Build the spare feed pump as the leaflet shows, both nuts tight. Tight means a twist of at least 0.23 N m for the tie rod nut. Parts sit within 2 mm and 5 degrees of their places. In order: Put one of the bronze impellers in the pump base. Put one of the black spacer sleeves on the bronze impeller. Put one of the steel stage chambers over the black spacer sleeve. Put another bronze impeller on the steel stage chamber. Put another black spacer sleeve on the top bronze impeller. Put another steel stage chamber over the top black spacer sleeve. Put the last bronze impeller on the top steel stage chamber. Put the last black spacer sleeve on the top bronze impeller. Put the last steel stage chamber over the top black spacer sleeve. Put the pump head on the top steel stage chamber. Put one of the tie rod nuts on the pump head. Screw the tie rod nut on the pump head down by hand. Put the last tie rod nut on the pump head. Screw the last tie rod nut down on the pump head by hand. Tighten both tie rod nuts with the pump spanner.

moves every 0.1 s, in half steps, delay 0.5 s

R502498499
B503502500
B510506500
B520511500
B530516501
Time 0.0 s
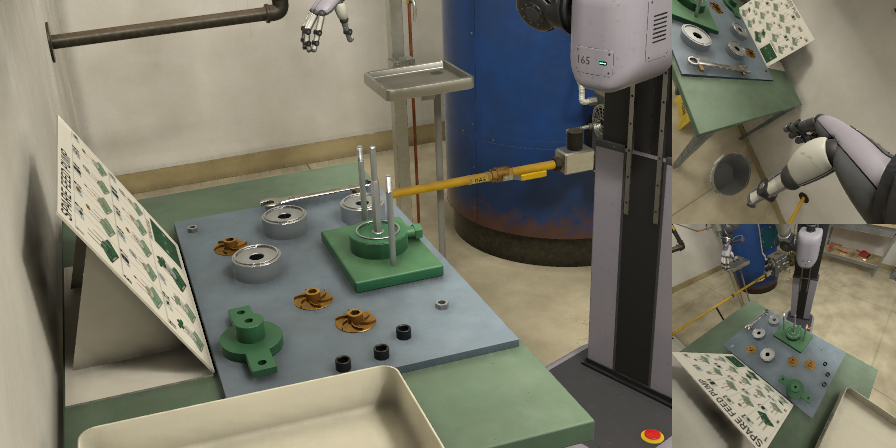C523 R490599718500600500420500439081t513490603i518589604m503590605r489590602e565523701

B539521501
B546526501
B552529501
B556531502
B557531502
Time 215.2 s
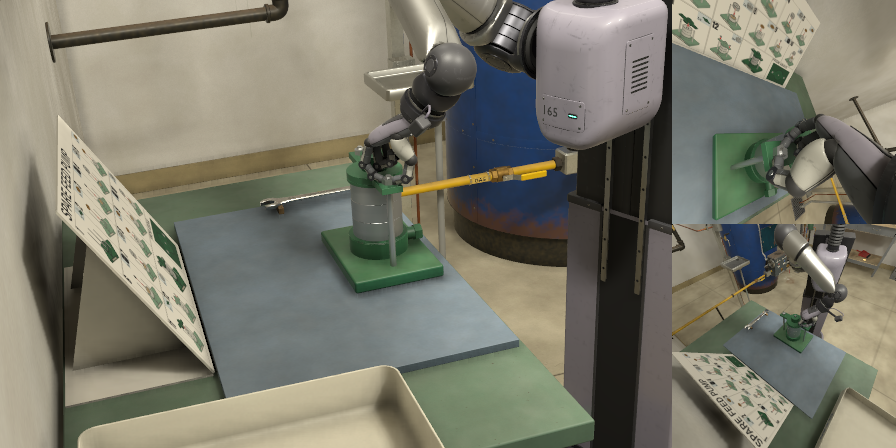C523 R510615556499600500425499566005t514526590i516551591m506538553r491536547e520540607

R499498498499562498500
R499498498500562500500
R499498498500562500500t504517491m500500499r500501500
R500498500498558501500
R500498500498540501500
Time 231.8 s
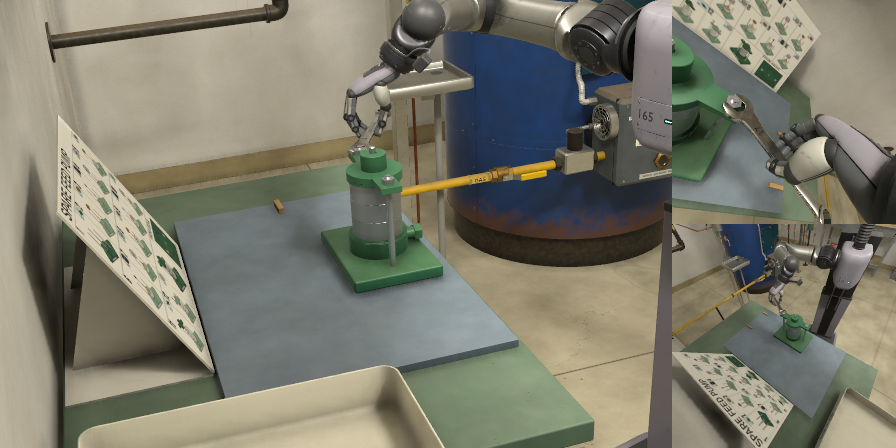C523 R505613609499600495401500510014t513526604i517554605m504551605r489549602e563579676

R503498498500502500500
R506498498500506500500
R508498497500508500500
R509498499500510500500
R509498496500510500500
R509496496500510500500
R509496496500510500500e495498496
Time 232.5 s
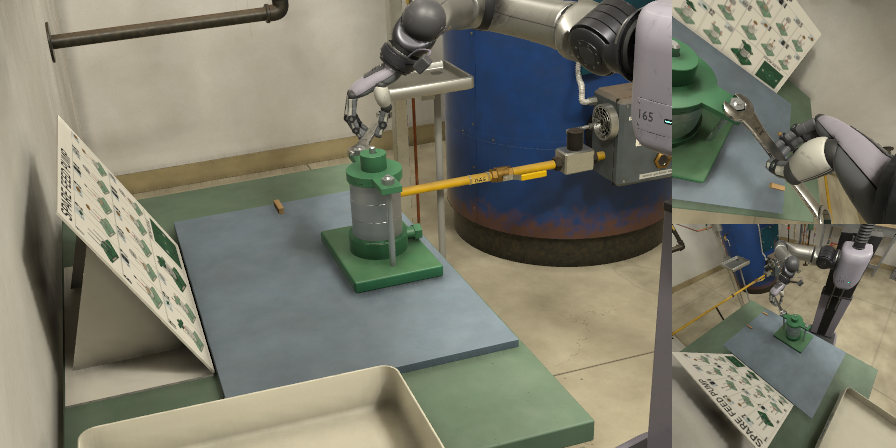C523 R505613609499600495401500512014t513526604i517554605m504551605r489549602e563578676

R509496496500510500500
R509498496500510500500
R508498497500510500500
R508498497500510500500
R509498496500510500500
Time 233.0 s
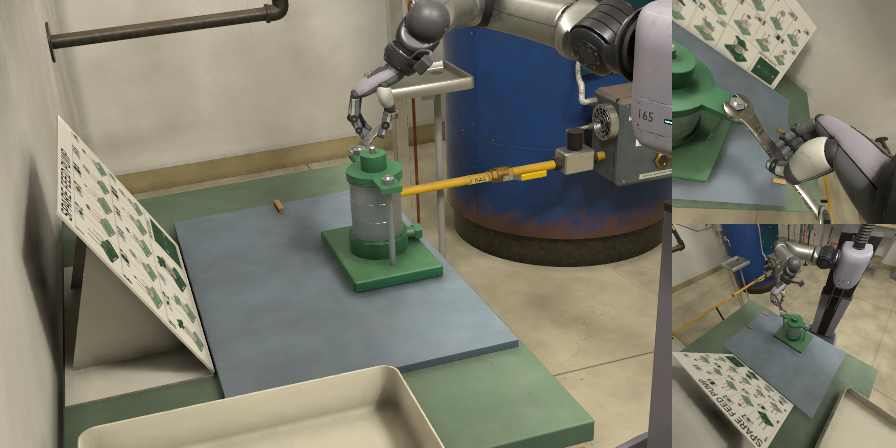C523 R507613608499600494402500519014t513526604i517554605m504551605r489549602e562576675

R509498496500510500500
R509498496500510500500
R511498495500514500500
R514498493500516500500
R516498491500520500500
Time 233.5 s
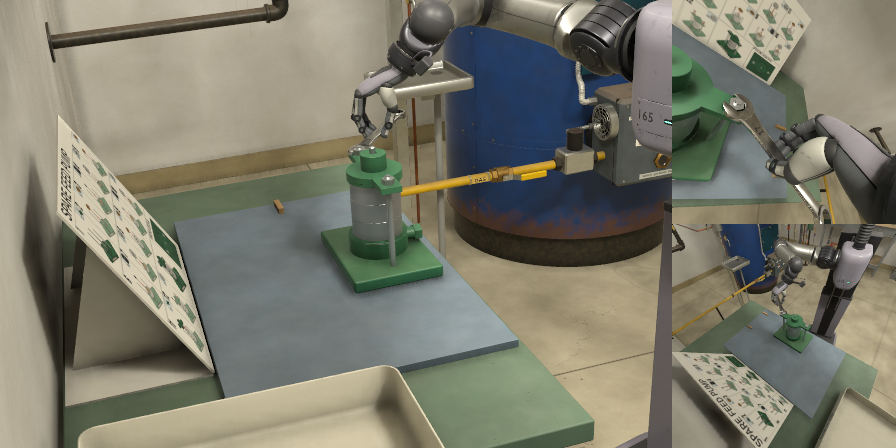C523 R508613608499600494403500525014t513526604i517554605m504551605r489549602e561575674

R516496491500520500500
R515496490500522500500t501510498m500495498
R515496490500522500500
R515498490502522499500
R515498490502522499500
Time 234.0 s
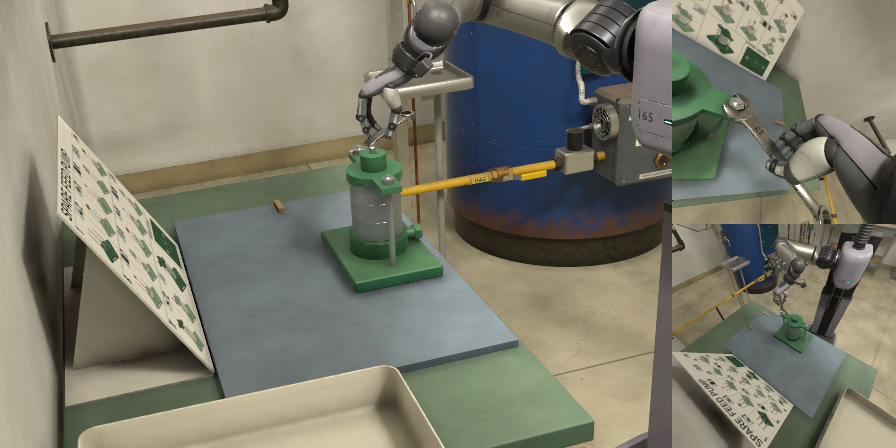C523 R510613607498600494407500536014t513526604i517554605m504551605r489549602e560572672

R515498490500522500500
R514498488500522500500
R514498488500520500500
R514498488500520500500
R514498488500522500500
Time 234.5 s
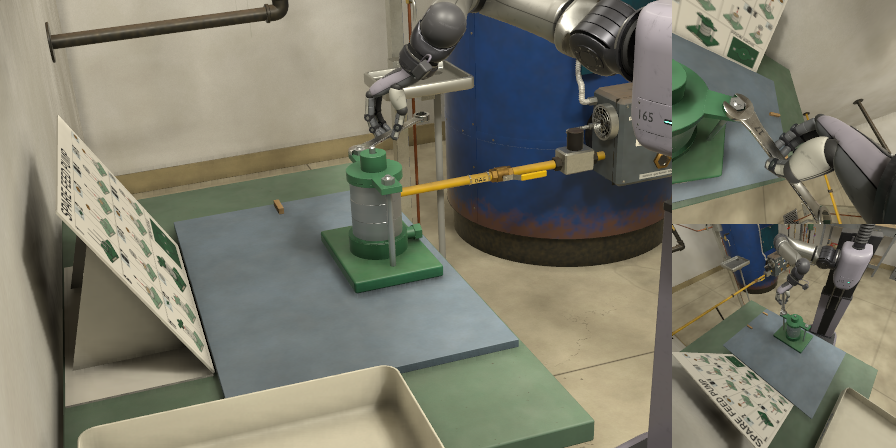C523 R513613605498600495413501550014t513526605i517554605m504551605r490549602e558567668

R513496487500522500500
R513496487500522500500
R513498487500522500500
R513498487500522500500
R513498487500522500500
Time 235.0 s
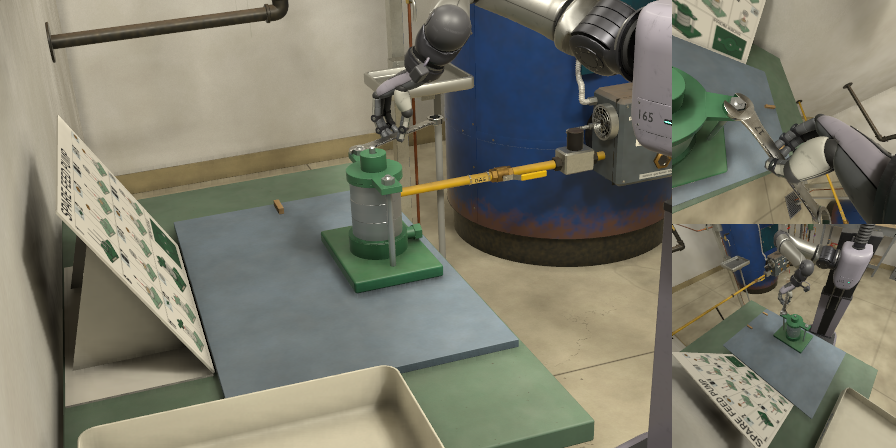C523 R515613603497600495421501561014t513526605i517554605m504551605r490549602e555562664

R511498485501520502500t499510497
R511498485500520500500e493472468
R510498486500522500500e495470467
R510496486500522500500e496472466
R510496486500522500500e496474466
